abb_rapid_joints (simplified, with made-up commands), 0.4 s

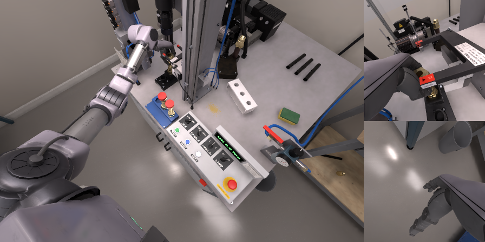R joints -29 11 63 0 -40 0, 8 -413 589, -67 -19 -72, 73 -5 -68, 96, tips 15 -12 123, 26 106 124, 5 106 125, -16 106 122, -40 102 103. L joints 38 31 63 48 -71 -12, 634 476 998, -1 -27 -96, -100 3 0, 20, tips 15 -27 124, 22 -62 125, 5 -62 126, -11 -40 66, -27 -37 60. Torso joints 547. Base. Head 40 68. Camera 204 36 1635, 29 24 -93, 64 -77 0
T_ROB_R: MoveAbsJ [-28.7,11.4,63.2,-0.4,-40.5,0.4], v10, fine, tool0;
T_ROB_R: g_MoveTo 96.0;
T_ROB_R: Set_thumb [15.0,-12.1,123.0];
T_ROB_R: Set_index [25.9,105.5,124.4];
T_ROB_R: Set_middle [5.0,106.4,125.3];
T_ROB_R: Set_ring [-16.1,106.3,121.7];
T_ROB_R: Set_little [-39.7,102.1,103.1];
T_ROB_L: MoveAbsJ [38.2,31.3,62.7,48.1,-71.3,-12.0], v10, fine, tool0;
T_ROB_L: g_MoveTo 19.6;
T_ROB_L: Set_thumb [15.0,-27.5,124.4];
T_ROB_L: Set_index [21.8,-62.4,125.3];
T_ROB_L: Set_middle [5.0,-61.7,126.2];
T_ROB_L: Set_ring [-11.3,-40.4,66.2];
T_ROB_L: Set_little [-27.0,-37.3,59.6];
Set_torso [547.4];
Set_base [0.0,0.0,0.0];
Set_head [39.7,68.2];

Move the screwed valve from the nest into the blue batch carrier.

T_ROB_R: Set_thumb [15.0,-12.0,123.1];
T_ROB_R: Set_index [25.9,105.4,124.4];
T_ROB_R: Set_middle [5.0,106.3,125.3];
T_ROB_R: Set_ring [-16.1,106.2,121.8];
T_ROB_R: Set_little [-39.7,102.0,103.2];
T_ROB_L: MoveAbsJ [38.1,31.3,62.8,48.1,-71.4,-12.0], v10, fine, tool0;
T_ROB_L: g_MoveTo 1.5;
T_ROB_L: Set_thumb [17.9,-54.3,115.3];
T_ROB_L: Set_index [20.7,-49.1,120.7];
T_ROB_L: Set_middle [5.0,-47.3,120.0];
T_ROB_L: Set_ring [-11.3,-40.4,63.2];
T_ROB_L: Set_little [-27.0,-37.3,56.6];
Set_base [0.0,-0.1,0.0];
Set_head [39.5,68.1];
